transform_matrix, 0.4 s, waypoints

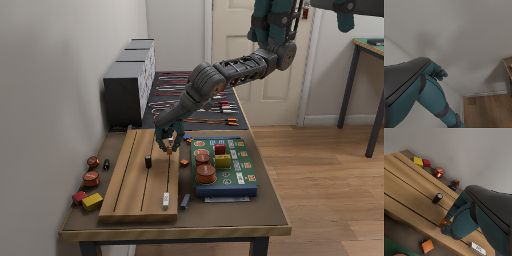R 431 -228 58, 1 -1 -100, 91 -41 2, 2, tips 15 35 124, 16 59 125, 7 44 65, -10 42 57. L 449 242 459, 0 0 -100, -100 0 0, 96, tips 15 12 123, 21 -106 124, 4 -106 125, -13 -107 122. Base. Camera 702 497 514, -38 -81 -45, -90 43 -1
right matrix: 0.407 0.913 0.011 0.431 0.913 -0.407 -0.011 -0.228 -0.006 0.015 -1.000 0.058; gripper: 0.002; thumb: 0.015 0.035 0.124; index: 0.016 0.059 0.125; middle: 0.007 0.044 0.065; ring: -0.010 0.042 0.057
left matrix: 0.000 -1.000 0.000 0.449 -1.000 0.000 0.000 0.242 0.000 0.000 -1.000 0.459; gripper: 0.096; thumb: 0.015 0.012 0.123; index: 0.021 -0.106 0.124; middle: 0.004 -0.106 0.125; ring: -0.013 -0.107 0.122
base: 0.000 0.000 0.000

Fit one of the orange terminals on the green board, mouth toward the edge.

right matrix: 0.347 0.938 0.011 0.427 0.938 -0.347 -0.011 -0.225 -0.007 0.014 -1.000 0.081; gripper: 0.000; thumb: 0.016 0.047 0.120; index: 0.018 0.047 0.121; middle: 0.007 0.045 0.062; ring: -0.010 0.042 0.056
